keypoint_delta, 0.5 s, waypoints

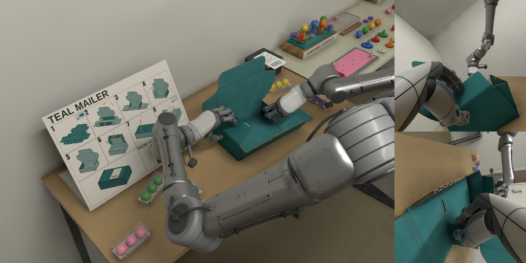R 266 886 1048, -51 73 45, -67 -1 -74, 0, tips 17 43 133, 26 57 135, 7 55 135, -12 54 131. L 95 829 906, 57 66 49, -55 75 -37, 49, tips 13 -18 134, 25 -83 135, 6 -83 135, -11 -84 131. Base. Camera 916, 0 68 73, 100 0 0

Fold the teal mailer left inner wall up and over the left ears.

R499502500505502503499502496t496531485i493477487m499492496r500498499 L528497525453531458478554476t500500500i500499500m500500500r500500500 B500500500
